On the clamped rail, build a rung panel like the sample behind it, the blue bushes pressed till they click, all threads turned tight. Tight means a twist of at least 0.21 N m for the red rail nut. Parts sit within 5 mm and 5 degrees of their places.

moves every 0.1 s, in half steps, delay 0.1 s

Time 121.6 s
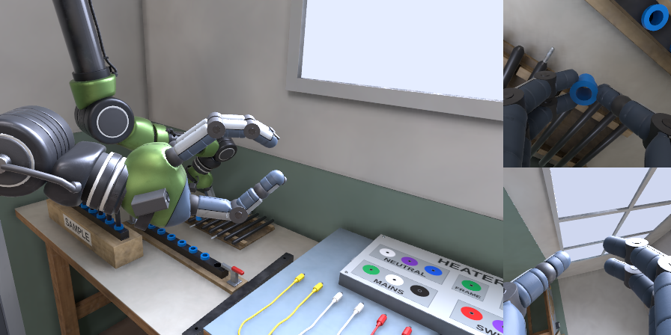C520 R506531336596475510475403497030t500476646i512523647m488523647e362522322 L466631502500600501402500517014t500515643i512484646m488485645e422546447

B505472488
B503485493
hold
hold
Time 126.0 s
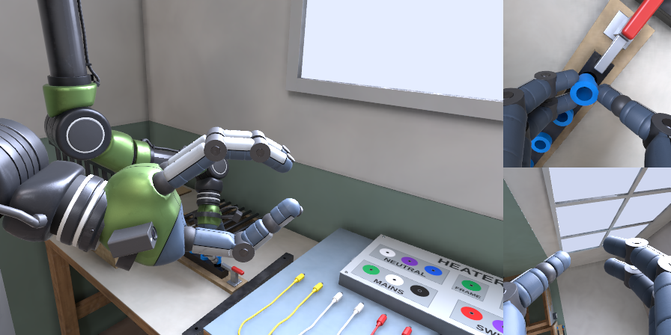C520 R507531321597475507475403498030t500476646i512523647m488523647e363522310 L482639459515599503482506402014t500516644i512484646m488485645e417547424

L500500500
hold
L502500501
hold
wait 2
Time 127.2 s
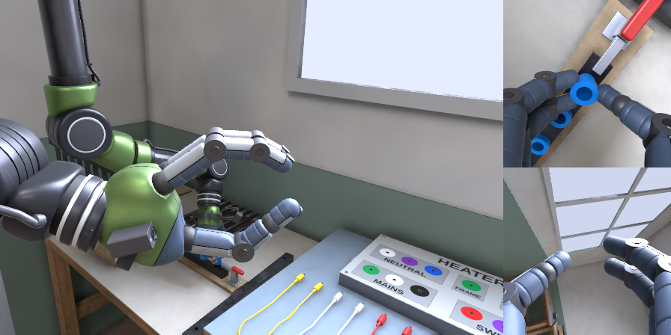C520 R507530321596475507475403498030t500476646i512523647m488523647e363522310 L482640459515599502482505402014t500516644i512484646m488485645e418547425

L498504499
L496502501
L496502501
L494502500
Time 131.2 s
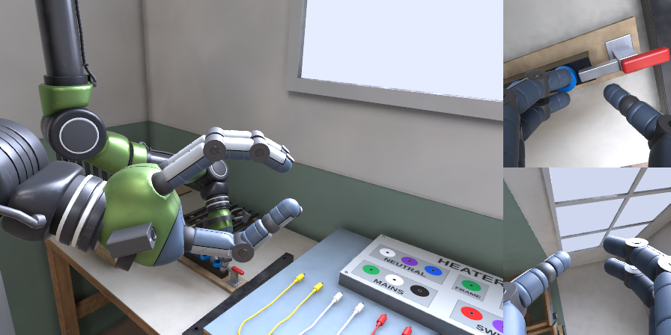C520 R507530321596475507475403498030t500476646i512523647m488523647e363522310 L485641454500600500542500409029t500524646i512478646m488477646e416547423

L500520500i500499501m500499501
L500522500i500498502
L501522498m500498502
L501524498i500497503
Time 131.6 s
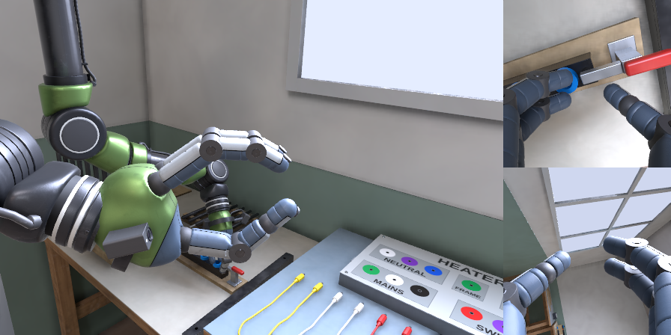C520 R506530321596474507474403498030t500476646i512523647m488523647e363522310 L485641454500600501542501409028t500524646i512479645m488479645e416547424

Lm500497503
Li500496503
Lm500496504
Li500495504
hold
L502506501496504499500t500495500i500501502m500502502
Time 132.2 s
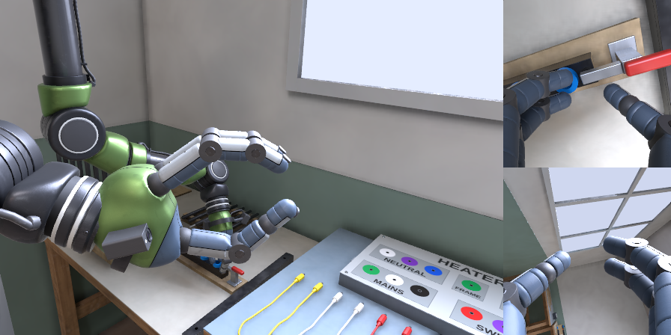C520 R506530320596474507474403498030t500476646i512523647m488523647e363522310 L485641454500600502543502410028t500524646i512479645m488479645e416547424

L501478504499506497500i500503501m500503501
L501462515504514495500t500498500i500501501m500501501
L503458528511526493500t500493497i500507498m500506498
L499472534515536493500t500485494i500512496m500512496
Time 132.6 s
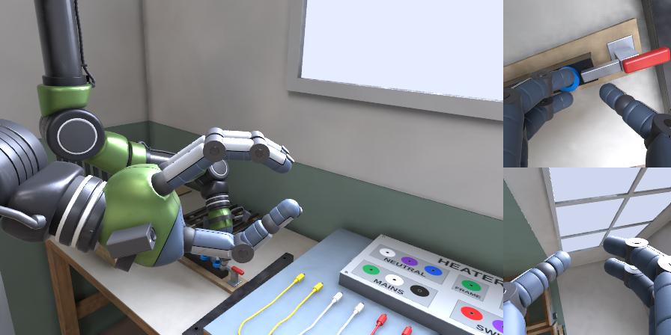C520 R507531321597475507475403498030t500476646i512523647m488523647e363522310 L485638455501600503539503408023t500520646i512480647m488480647e415547423

L498484535520540492500t500497499i500503499m500503499
L498488535520540492500t500495499i500505499m500505499
L500490536519542494500t500508503i500495502m500495502
L501490534516542495500t500506503
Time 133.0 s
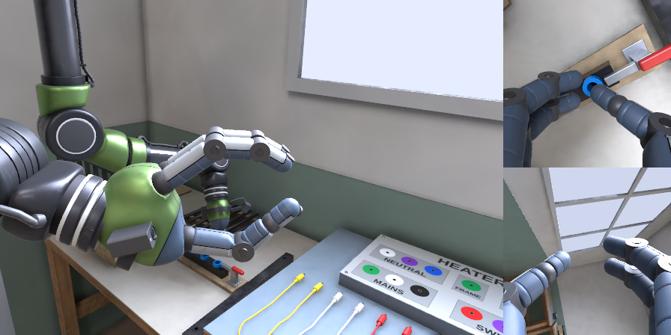C520 R507530321596475507475403498030t500476646i512523647m488523647e363522310 L485634462508599513517511402008t500512643i512487645m488487645e414547422

L501488534516542495500
L500488532516542495500
L498486529516542497500
L497486527515544499500
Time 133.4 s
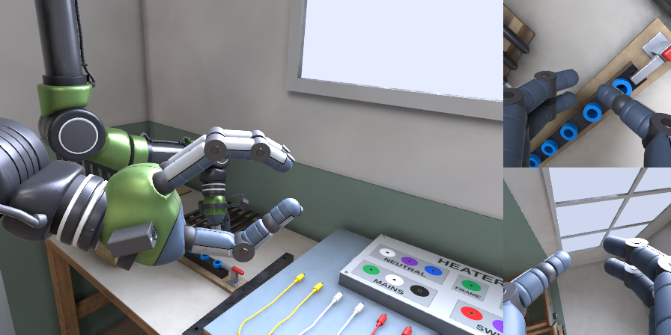C520 R507530321597475507475403498030t500476646i512523647m488523647e363522310 L486632468516597520492521403018t500518646i512484646m488483646e415547423

L497486527515544499500
L496486524513544500500
L495484521510544501500
L493484521509544503500
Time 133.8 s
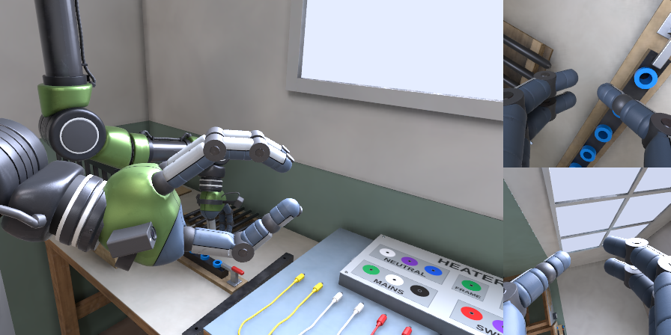C520 R507530321596475507475403498030t500476646i512523647m488523647e363522310 L485630473523595523466530411018t500518646i512483646m488483646e415547423

L491484520509544503500
L490484518508544503500
L488484517507544504500
L488484517506544506500
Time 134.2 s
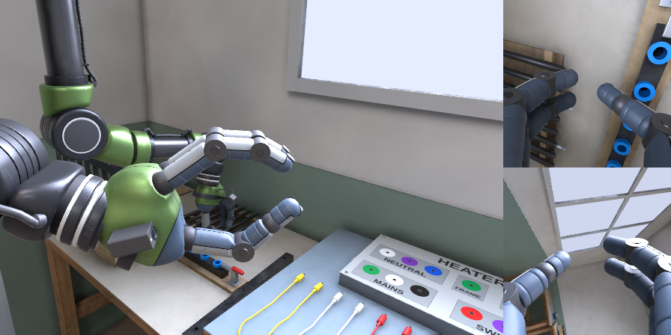C520 R507530321597475507475403498030t500476646i512523647m488523647e363522310 L484627477528594521443534426018t500518646i512483646m488483646e416547423

L488486521506546508500
L492486525506546506500
L492488529504544506500
L493490533504544506500
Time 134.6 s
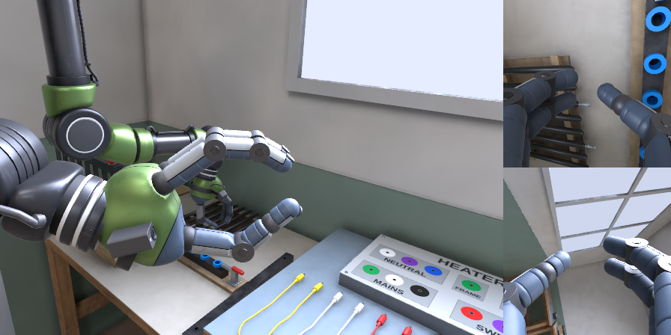C520 R507530321596475507475403498030t500476646i512523647m488523647e363522310 L482624480530594516423534446018t500518646i512483646m488483646e417547424

L495490540506544508500
L495492545506544508500
L496494549506544508500
L496494554506546508500
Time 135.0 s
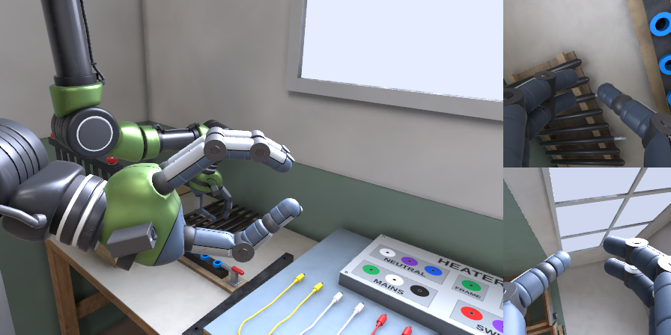C520 R507530321596475507475403498030t500476646i512523647m488523647e363522310 L481623487530595510410531471018t500518646i512483646m488483646e420547427

L495496558505544510500
L497494563507544511500
L496496566507544511500
L494494572507544511500
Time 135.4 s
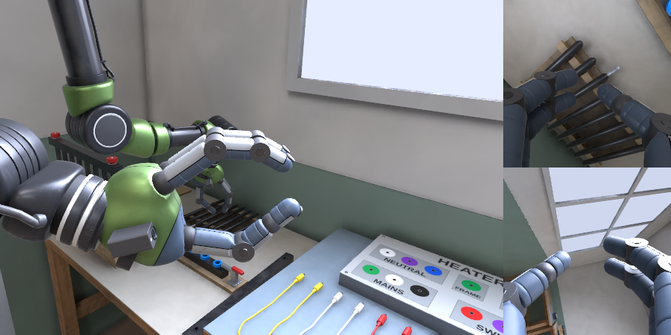C520 R507530321597475507475403498030t500476646i512523647m488523647e363522310 L481622498526596505404527498018t500518646i512483646m488483646e425546433

L493494576507544511500
L490492577506544513500
L488492578506542515500
L484490577505542516500
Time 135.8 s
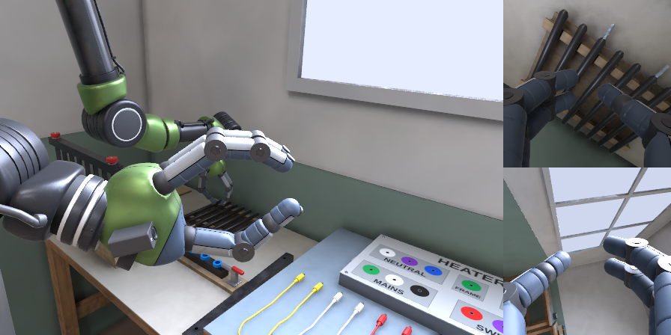C520 R507530321597475507475403498030t500476646i512523647m488523647e363522310 L479621511521598502405520526018t500518646i512483646m488483646e431545440

L482488576504542518500
L478486575504542520500
L475482574504540520500
L474494563504534518500
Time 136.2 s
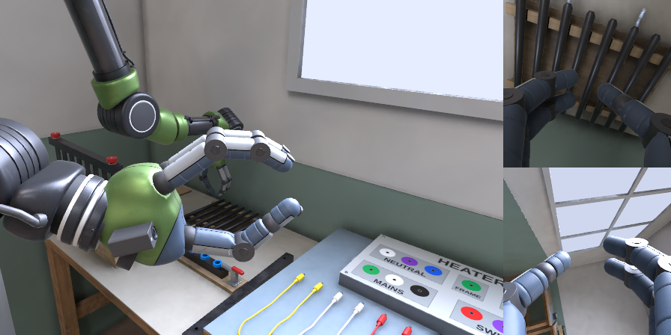C520 R507530321597475507475403498030t500476646i512523647m488523647e363522310 L476619525510599500414509551018t500518646i512483646m488483646e436542449

L480518546504524514500
L488530523501514509500
L495520509
hold
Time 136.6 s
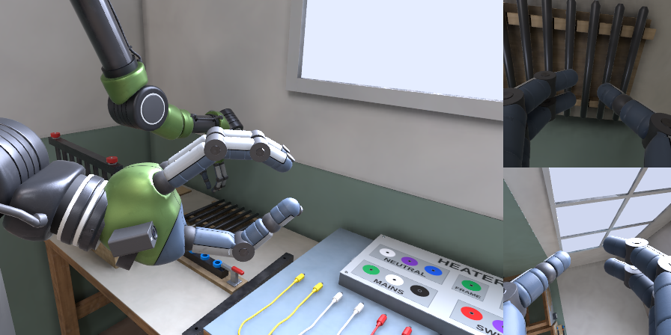C520 R507530321597475507475403498030t500476646i512523647m488523647e363522310 L472621535501600500424501565018t500518646i512483646m488483646e439539455

hold
L499498497
hold
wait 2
R499510497e500510500 L498508499e500510500
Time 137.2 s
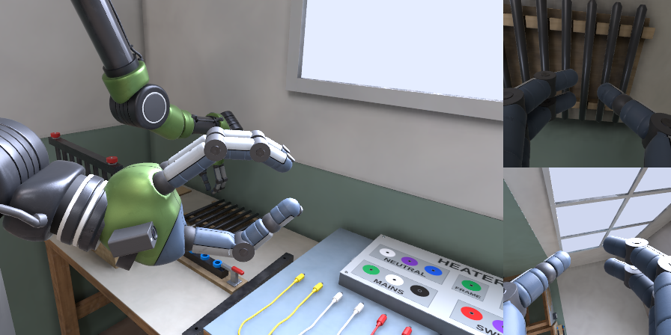C520 R507530321597475507475403498030t500476646i512523647m488523647e363522310 L472622535500600500424500565018t500518646i512483646m488483646e439539456

R499524497e500526500 L499524497e500526500
R499544497e500542500 L499542497e500540500
R499556497e500548500 L501554498e501546503
R499560497e500550500 L500558500e503548503
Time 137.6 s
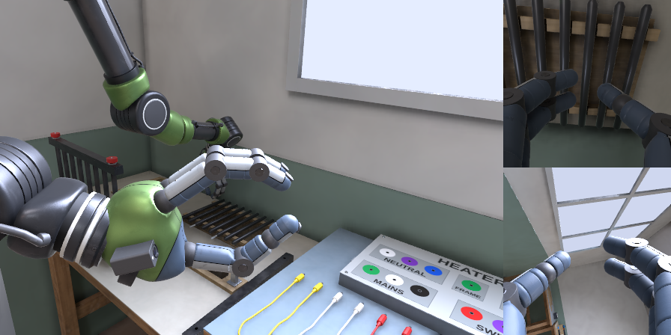C520 R507536321597475507475403498030t500476646i512523647m488523647e363526310 L472628535500600500424500565018t500518646i512483646m488483646e439543456

R499554497e500550500 L500552500e501550503
R499552497e500550500 L499550497e500550500
R499548497e500550500 L499546497e499550497
R499540497e500548500 L499540497e497552497
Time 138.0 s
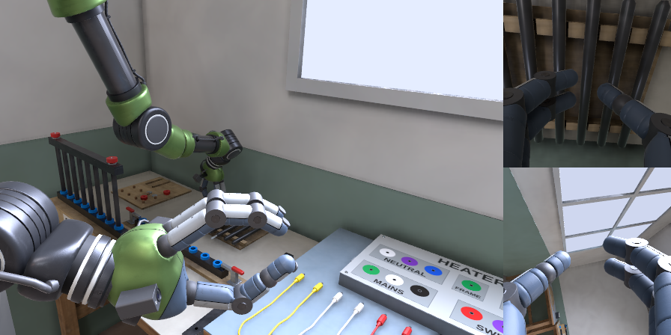C520 R507546321597475507475403498030t500476646i512523647m488523647e363535310 L472638535500600500424500565018t500518646i512483646m488483646e440552457

R499524497e498538499 L499524497e498542495
hold
hold
L498498499
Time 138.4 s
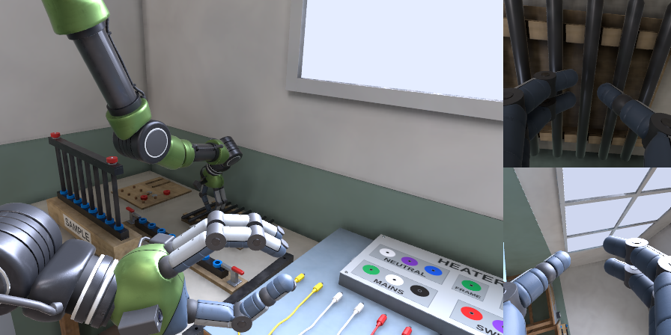C520 R507550321596475507475403498030t500476646i512523647m488523647e363542310 L472642535500600500424500565018t500518646i512483646m488483646e439559456

hold
hold
L491498489
L482498479
L478500473
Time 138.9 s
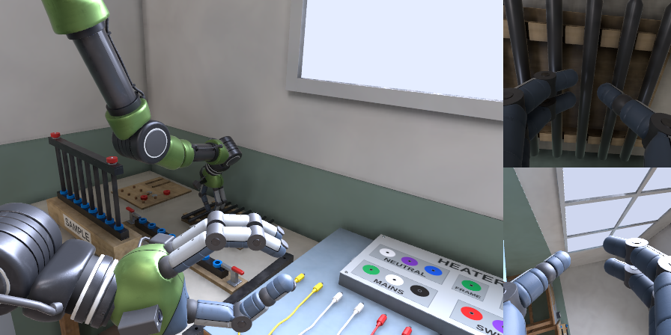C520 R507550321597475507475403498030t500476646i512523647m488523647e363542311 L471642534500600500424500565018t500518646i512483646m488483646e439559455

L479500476
L486498485
hold
hold
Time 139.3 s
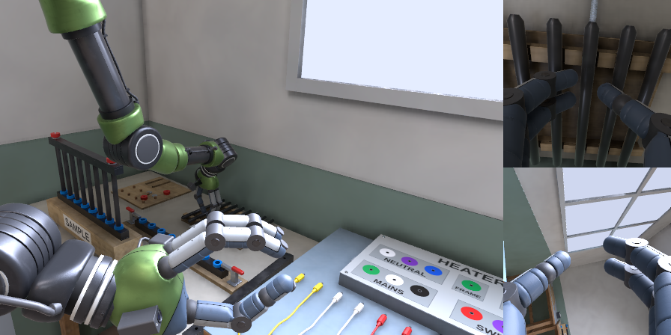C520 R507550321596475507475403498030t500476646i512523647m488523647e363542311 L468642531500600500424500565018t500518646i512483646m488483646e435562451

hold
L498514499
L497528497
L497534497
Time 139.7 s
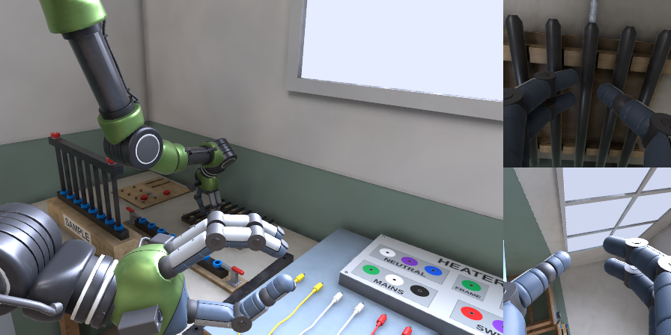C520 R507550321597475507475403498030t500476646i512523647m488523647e363542311 L468644531500600500424500565018t500518646i512483646m488483646e435562451

L497530497499498502500
L499520497
Li500499501
Li500498502
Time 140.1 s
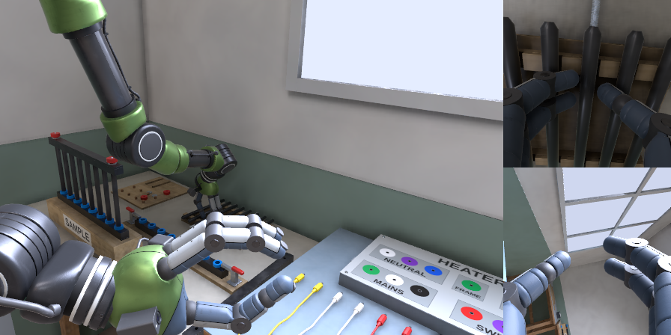C520 R507550321596475507475403498030t500476646i512523647m488523647e363542311 L468647530500600500424500565017t500518646i512484645m488483646e437561453

Li500497503
hold
L496512499502500501500i500496504
hold
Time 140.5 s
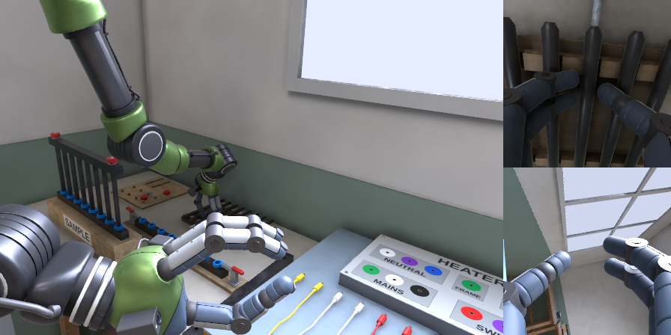C520 R507550321596475507475403498030t500476646i512523647m488523647e363542311 L468647530500600499424500564017t500518646i512485644m488483646e437561453

L496512499t500495500i500499503m500503500
Li500501502m500504500
Lt500495500i500502502
Lm500504501
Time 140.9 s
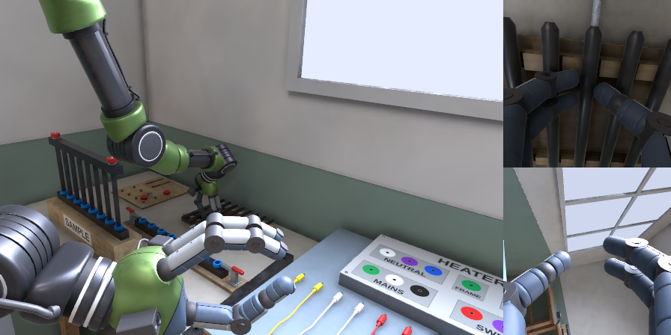C520 R507550321596475507475403498030t500476646i512523647m488523647e363542311 L468647530500600500424500565012t500514646i512485645m488486646e437561453

Lt500499499m500503500
Lt500500499i500503501
hold
Lt500494498i500501500m500504498
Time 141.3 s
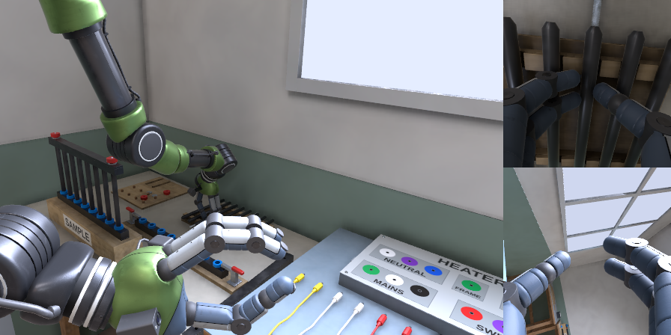C520 R507550320596475507475403498030t500476646i512523647m488523647e363542311 L468647530500600500424500564011t500514645i512485645m488488647e437561453

L496508499t500493498
L494480500i500502500m500504499
L489450502501502504500
L473434512497508516500t500497499m500505499
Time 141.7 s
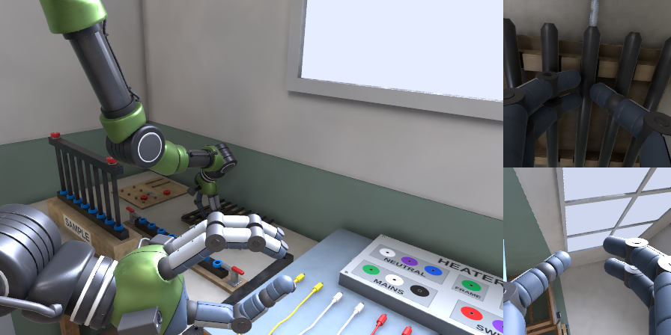C520 R507550321597475507475403498030t500476646i512523647m488523647e363542311 L467646531499600500424500564005t500510644i512486645m488489646e436561452

L450440521493514527500t500498499i500502500m500503499
L436454527488516534500t500497499i500502500m500503499
L441468524487514531500t500503501i500498501m500498501
L465484515t500505502i500499501m500496501
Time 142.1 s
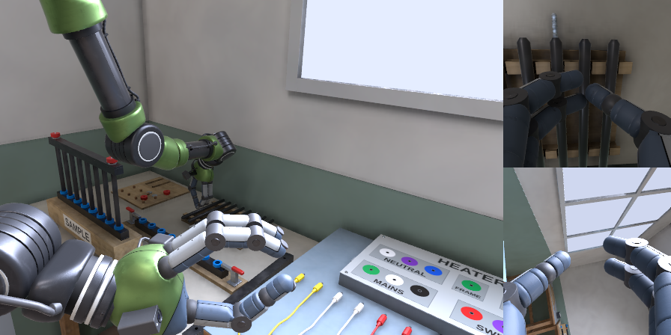C520 R507550321596475507475403498030t500476646i512523647m488523647e363542311 L459636534483599495430492571000t500507643i512488645m488493645e436561453

L485494506497504509500i500501501
Lm500497501
hold
Lt500503500i500498500m500497500
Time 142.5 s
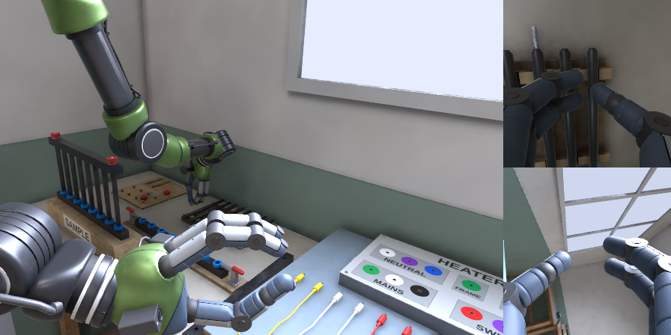C520 R507550321597475507475403498030t500476646i512523647m488523647e363542311 L455634536477597493432489573006t500512645i512488646m488489646e437560456

L514500496503496492500t500507500i500494500m500493500
L536504493506492483500m500494500
L558508490509488474500
L572512489511486468500
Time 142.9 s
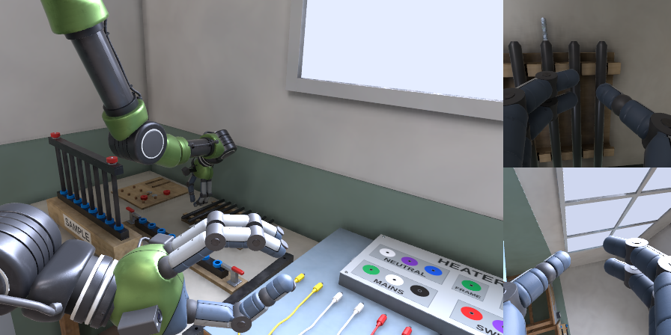C520 R507550321597475507475403498030t500476646i512523647m488523647e363542311 L460635535483598495430492571017t500518645i512484646m488484646e437560455

L563524490510486472500
L545538492507490479500
L523536495
L510522497502498494500
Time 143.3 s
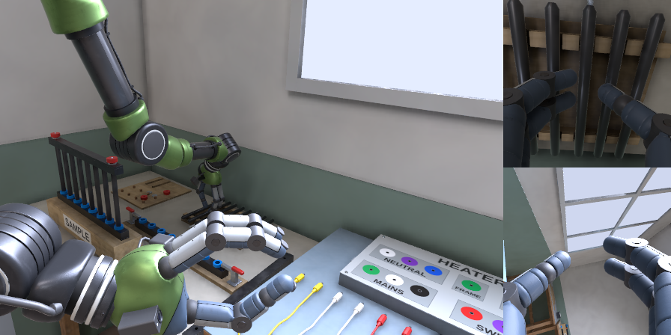C520 R507550321597475507475403498030t500476646i512523647m488523647e363542311 L470640534499600499424499565019t500519645i512483646m488483647e438560454

hold
hold
hold
hold
hold
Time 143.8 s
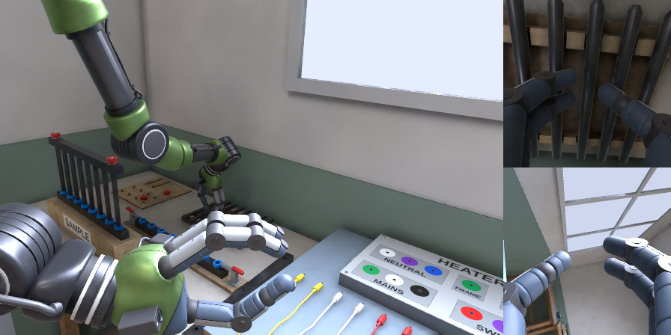C520 R507550321597475507475403498030t500476646i512523647m488523647e363542311 L471642534500600500423500564019t500519645i512483646m488483647e438560455

L497514501
L495528502500498500500
L495534502
L497530501
L498518499
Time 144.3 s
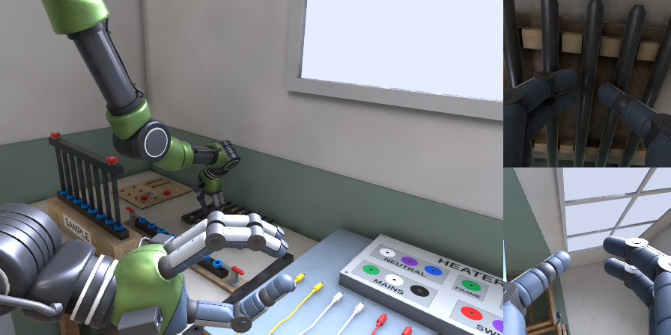C520 R507550321597475507475403498030t500476646i512523647m488523647e363542311 L471646534500600500423500564019t500519645i512483646m488483647e439559456

Lt500500501
hold
Lt500502501
hold
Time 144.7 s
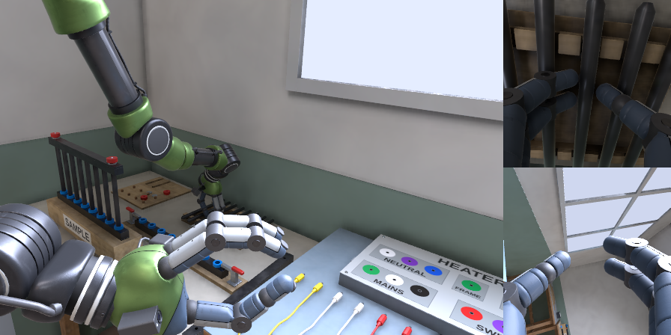C520 R507550321597475507475403498030t500476646i512523647m488523647e363542311 L471648534500600500423500564016t500517645i512484646m488483646e440558457

L499502497t500503501i500498501m500499501
hold
Lt500504501
Lt500498501i500502501m500504500
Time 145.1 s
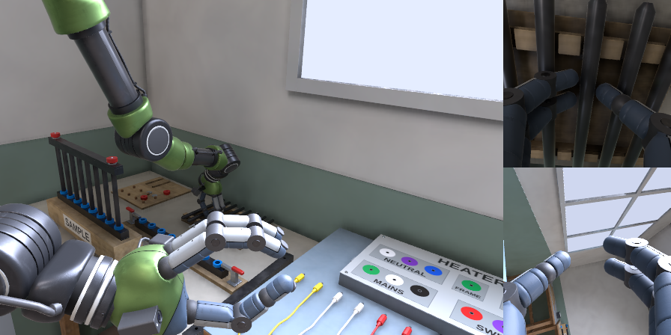C520 R507550321597475507475403498030t500476646i512523647m488523647e363542311 L471648534500600500423500564016t500517645i512484646m488484647e440558457

Lt500496501i500504501m500505500
Lt500495500i500505500m500505500
Lt500494497i500504498m500505498
Lt500486493i500510495m500511495
Lt500481490i500514493m500516493
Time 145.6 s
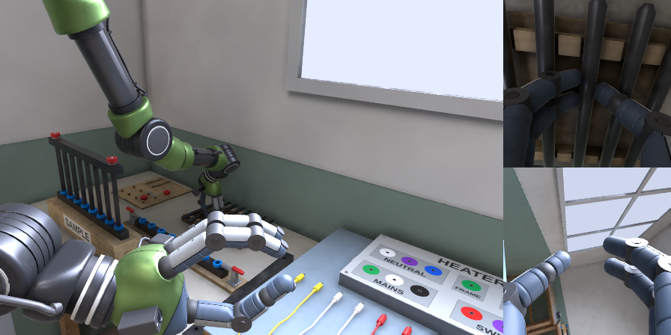C520 R507550321597475507475403498030t500476646i512523647m488523647e363542311 L470649534500600500423500564010t500514646i512487647m488487647e440558457

L498494499i500514494
L497466501t500479489i500517492m500518491
L490436503501502504500t500478489i500518492m500520491
L466426514497508516500t500478488i500519491
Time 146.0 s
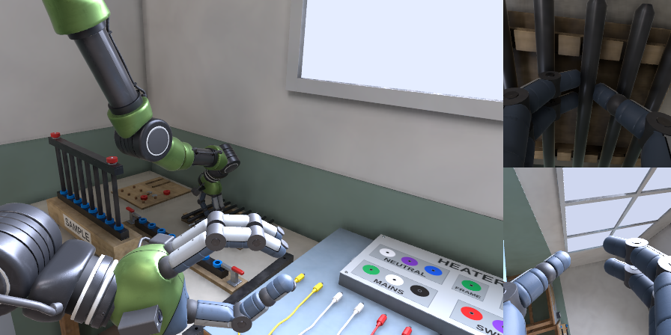C520 R507550321597475507475403498030t500476646i512523647m488523647e363542311 L470647535500600500423500564008t500512644i512487646m488487646e439559457

L437432523493514527500
L417446531488516536500
L410454533486516540500
L407456531486516542500
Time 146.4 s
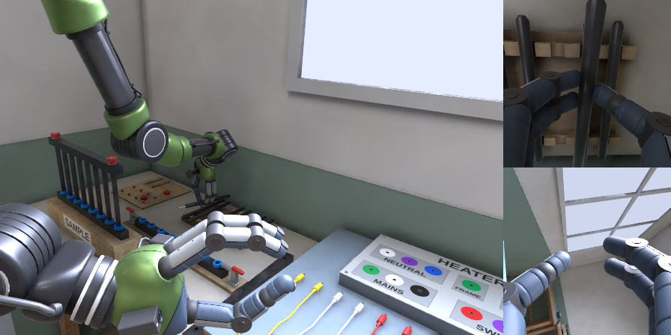C520 R507550321596475507475403498030t500476646i512523647m488523647e363542311 L461635538486599497428492569007t500512644i512487646m488487646e438559457

L405454529484514541500
L410452522484514541500
L417452514482514540500
L427456504481514538500
